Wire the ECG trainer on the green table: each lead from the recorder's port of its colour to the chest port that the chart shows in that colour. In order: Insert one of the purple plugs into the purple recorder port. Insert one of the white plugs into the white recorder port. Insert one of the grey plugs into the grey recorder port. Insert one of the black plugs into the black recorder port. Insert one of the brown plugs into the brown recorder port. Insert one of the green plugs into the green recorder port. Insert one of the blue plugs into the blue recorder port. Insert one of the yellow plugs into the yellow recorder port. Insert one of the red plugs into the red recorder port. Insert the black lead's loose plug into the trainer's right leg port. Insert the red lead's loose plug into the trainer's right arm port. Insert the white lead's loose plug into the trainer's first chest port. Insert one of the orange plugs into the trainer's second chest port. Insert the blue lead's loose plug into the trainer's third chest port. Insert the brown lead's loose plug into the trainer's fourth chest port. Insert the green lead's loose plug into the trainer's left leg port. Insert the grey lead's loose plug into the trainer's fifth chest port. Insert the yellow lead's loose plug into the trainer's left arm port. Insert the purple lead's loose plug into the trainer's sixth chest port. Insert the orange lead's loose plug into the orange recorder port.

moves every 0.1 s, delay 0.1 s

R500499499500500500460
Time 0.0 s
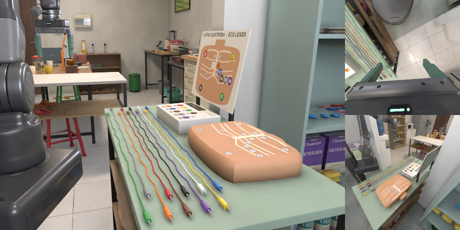C516 R389520524500600500400500509110e395425439

R507500502498506501460
R519502507494516501460
R528505511491524502460
R531507513490528504460
R532509512490530505460
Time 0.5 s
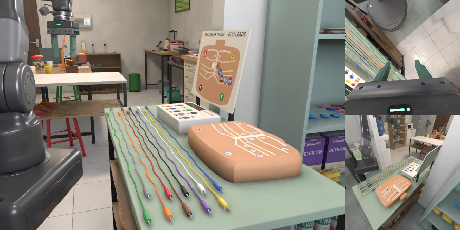C516 R398521528496599491407500536055e396427446

R533511512490530506469
R532513512491529507500
R531514512492529508500
R530514511493530509500
R530515511495530510500
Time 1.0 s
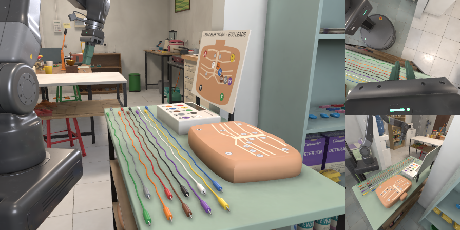C516 R416528535474595481441500581014e406434463

R530516511496529510500
R530517511497529510500
R529517512498530511500
R528517511499530512500
R528518511501529511500
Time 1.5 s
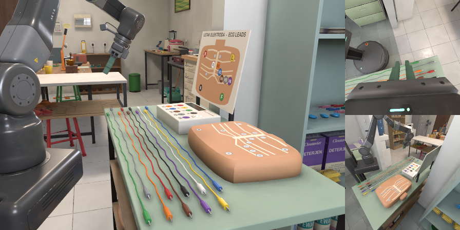C516 R432538542448585497495500600014e421442472

R528518511502529511500
R527519511503530511500
R526520512505530510500
R525521512506530509500
R524523511507530509500
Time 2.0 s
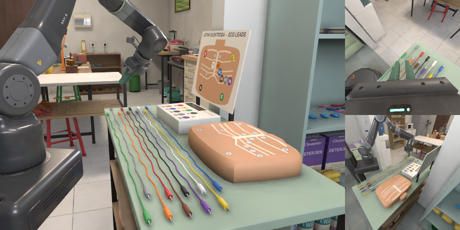C516 R447549550440572534549500587014e436447473

R522524512508530508500
R520525512509529507500
R517527512510529506500
R514529512510530505500
R509528510508523503500
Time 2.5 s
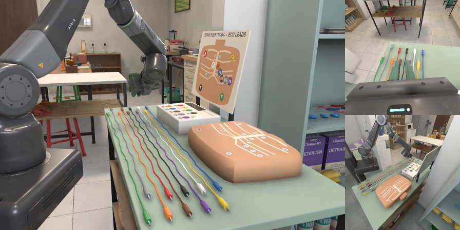C516 R459564557461555574588500547014e446452473

R504526508504512501500
R501518505502504500500
R499507502
hold
hold
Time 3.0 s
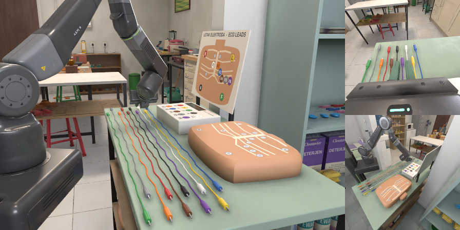C516 R461573560473550582595500531014e451459478

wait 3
R498498499
hold
R498498499
hold
hold
R496506510500501500500
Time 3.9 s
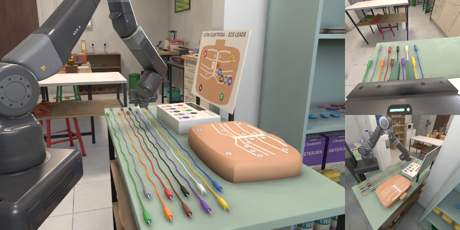C516 R461573560473550582595500531014e451459478

R493512519
R492515519
R494513514500501500500
R496512509
R497510506
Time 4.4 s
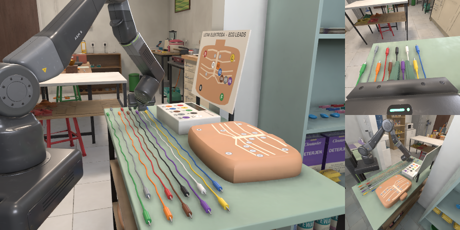C516 R458579568474550582595500530014e450465484

R498509503
R499507501500500500486
hold
R499501499
hold
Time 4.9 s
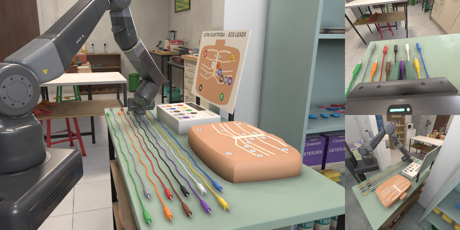C516 R458583570474550583595500530013e451468487

hold
hold
R500490496
R501479493499500499500
R501470490495499498500
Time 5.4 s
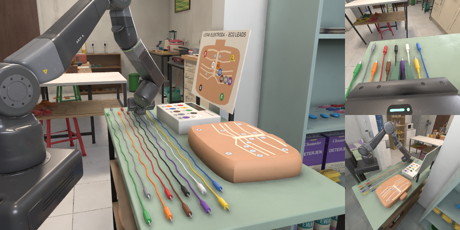C516 R458582569474550583595501530010e451467486

R501466488489498497500
R503461485484498495500
R505457483481498493500
R509461480481498493500
R511469480483499494500
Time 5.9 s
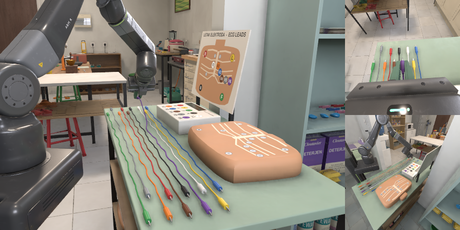C516 R460563562476568569594500533010e438449475

R508483487490500496500
R502494495
hold
hold
R501498496498499499500
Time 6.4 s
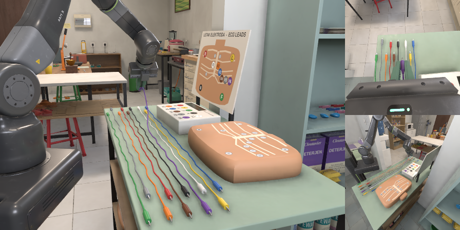C516 R463555557480580557594500534010e433443470

R512491483490499496500
R524483469481498493500
R533481459475497491500
R538485454471497489500
R541489453470497488500
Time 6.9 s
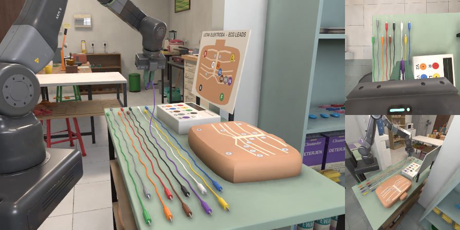C516 R475549543487595530593500538010e432441467

R541492453470497487500
R541496452471497487500
R540500453471497487500
R539508455471497486500
R536516458473497487500
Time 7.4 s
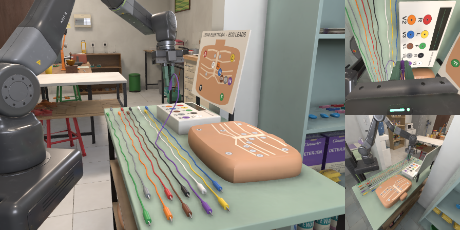C516 R498547518511597477590500543010e436445471

R528523466481497491500
R519526476491498495500
R510527485497499498500
R504524492
R501514497
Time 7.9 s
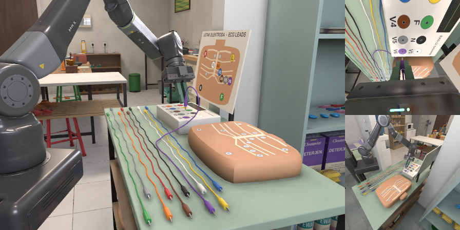C516 R510560505523587456589500546010e444454478

hold
R499499499
hold
hold
hold
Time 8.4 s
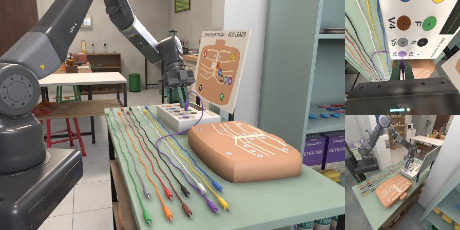C516 R510563504523587456589500546010e445456479

hold
hold
hold
hold
hold
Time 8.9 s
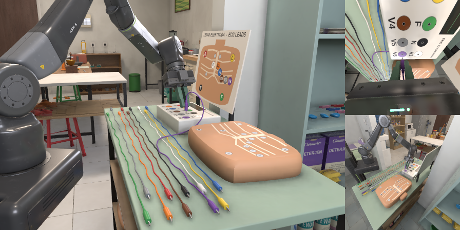C516 R510563504523587456589500546010e445456479

hold
R499503500
R499508500
R499509500
R499508500
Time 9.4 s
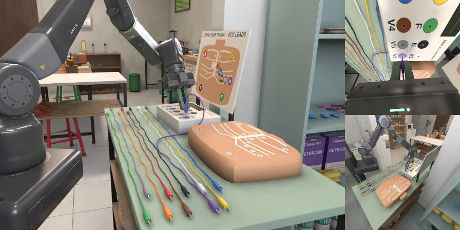C516 R510565505523587456589500546010e446457479

R499509499
R499511499
R499511499
R499510499
hold
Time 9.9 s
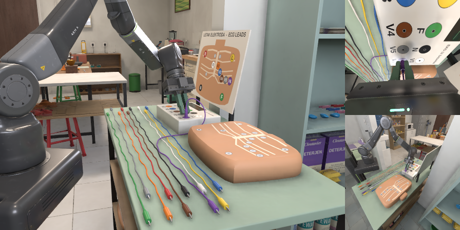C516 R510569505523586455589500546010e447459481

hold
R499501499
R499498499
R499497499
hold
hold
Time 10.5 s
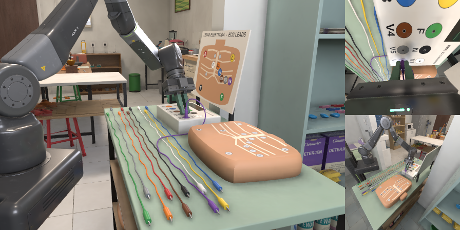C516 R510569505523587456589500546010e447459481

R499497499500500500514
R499497499500500500508
hold
hold
hold
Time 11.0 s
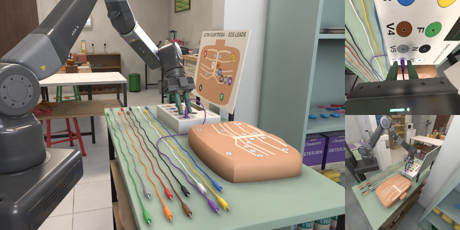C516 R510569505523587456589500546024e447459481

hold
hold
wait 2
R495487506
R491474514501501500500
R486465522507501503500
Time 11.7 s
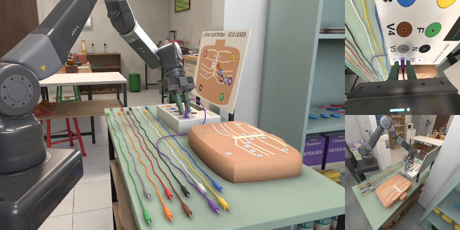C516 R510567506523587456589500546018e446458481

R481463529514502507500
R473469539522503510500
R466481547527503513496
R462492552530503514500
R460500554531504513500
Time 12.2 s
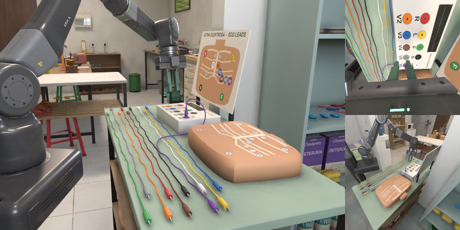C516 R497551524508598484591500542018e438449474

R460505554531504513506
R460508553532504513500
R461512553532504512500
R462515552532503512500
R466522548531503511500
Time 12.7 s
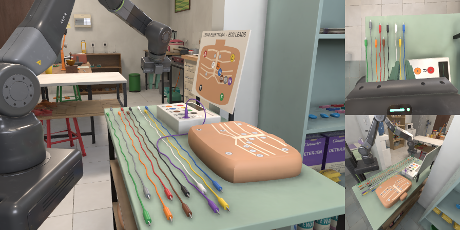C516 R476554554485590541593500536014e435446472

R471527541529504510500
R478530533525503509500
R485532524522503507500
R491531516515502504500
R494527510508501502500
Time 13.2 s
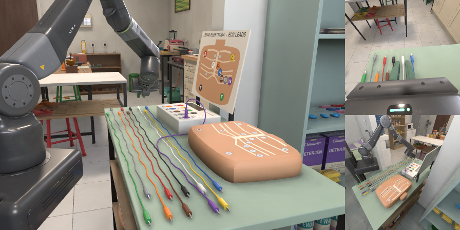C516 R461569576475556579595500530014e444459483

R496517504
R499507500
hold
hold
R496502509
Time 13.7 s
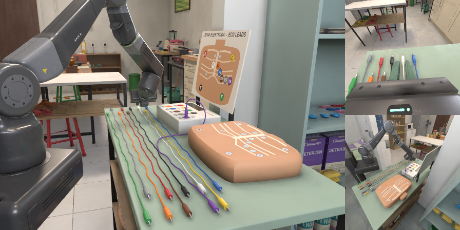C516 R460576578475550583596500529014e448467487

R493505518
R493508519
R495508514
R497508509
R497508505
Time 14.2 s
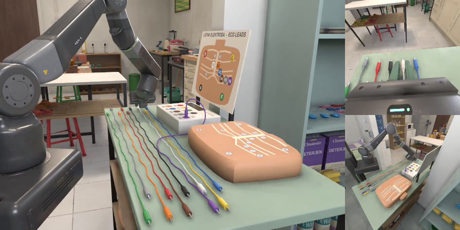C516 R458580586474550583596500530014e447471492

R498507503
R499506501500500500486
hold
hold
R499499499
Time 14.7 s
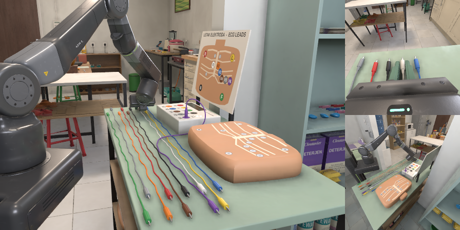C516 R457584588474550583596500529014e447475494

hold
hold
hold
hold
R500489496
R501478493
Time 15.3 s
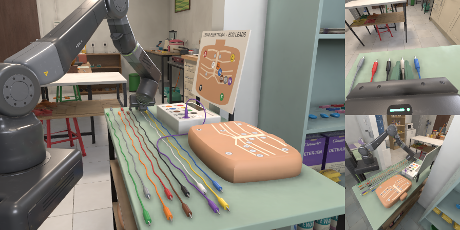C516 R457584588474550583596500529010e447475494

R502470490496500498500
R502467489490499497500
R503462486486498496500
R505459482484498495500
R509462479484499494500
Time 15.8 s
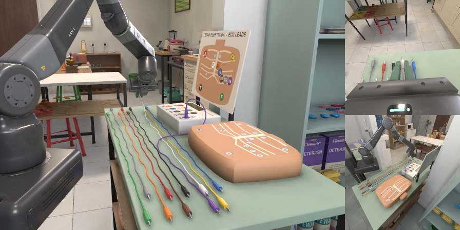C516 R459566581475563574595500532010e440460486

R511471479486499495500
R507484487491499497500
R502495495
R500499499
hold
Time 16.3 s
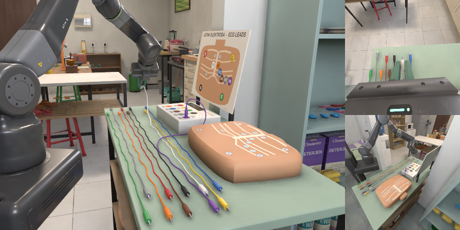C516 R463556575478576561594500533010e434451479

hold
R506494490496500498500
R518487475488499496500
R530483461481498493500
R538484454476497491500
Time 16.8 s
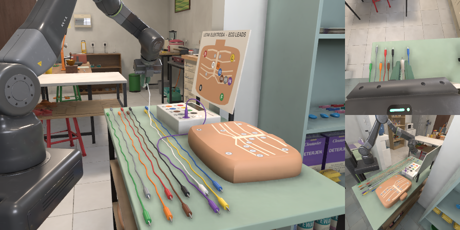C516 R469552568481583552594500534010e434449477

R541487451474497490500
R544489450473497490500
R545491449473497489500
R545494449473497488500
R545498448472497488500
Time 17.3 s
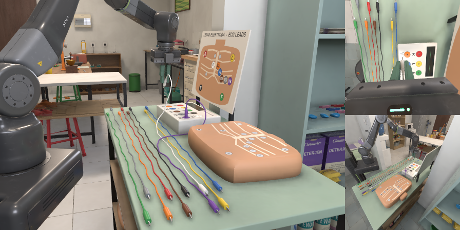C516 R493546541497600506592500540010e437448474

R546502448472497488500
R544508451473497488500
R540514454475497488500
R532519462481497490500
R523523472490498494500
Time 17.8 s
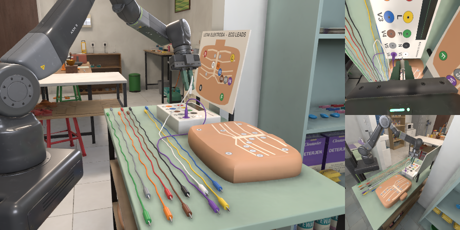C516 R517551516519590461589500545010e446457479

R514525482496499498500
R507525489
R502518495
R499507498
hold
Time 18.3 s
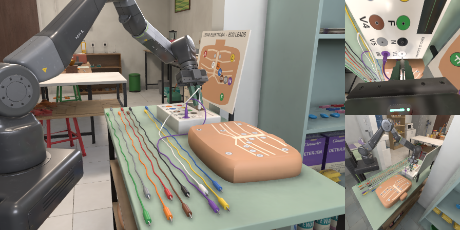C516 R523562509523587455589500546010e452463482

hold
hold
R500503499
R500508499
R500509499
R499507499
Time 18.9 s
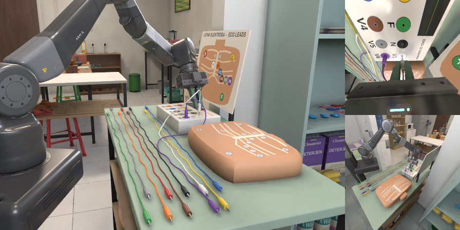C516 R523565509523587455589500546010e453464482

R499509499
R499511499
R499511499
R499510499
R499508499
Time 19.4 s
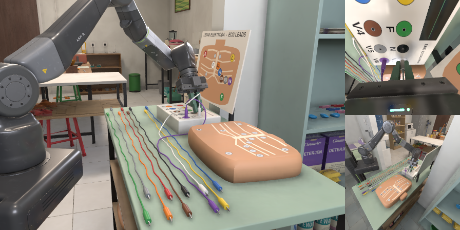C516 R523569509523586455589500546010e454467484

R499505499
R499502499
R499498499
R499497499
hold
hold
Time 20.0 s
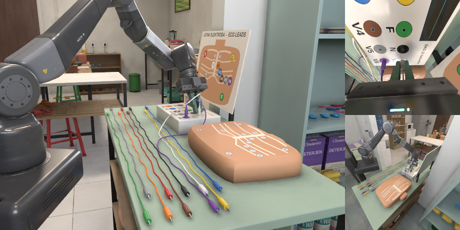C516 R523569509523587455589500546010e454467484

R499497499500500500514
R499497499500500500508
hold
hold
hold
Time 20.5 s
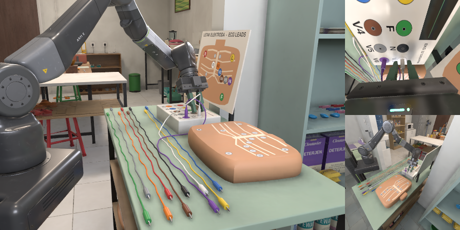C516 R523568509523587456589500546024e453466483

hold
hold
hold
R496488505
R492477512501500500500
R485468518504501501500
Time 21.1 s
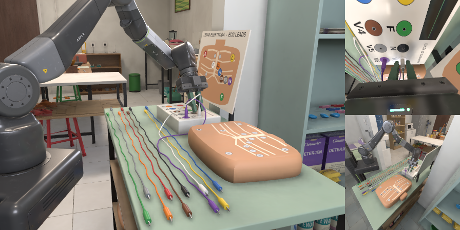C516 R522567510522587455589501546018e453466483

R479465521509502504500
R466469527516502508500
R453477531521502510496
R445487533523502511500
R442496534524503511500
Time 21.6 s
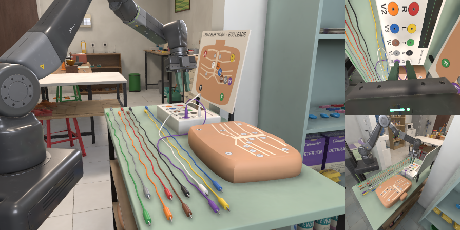C516 R507551523512596476590500543018e443454478

R442502534525503511506
R441504534525503511500
R441505534525503511500
R441506534525503510500
R442507534525503510500
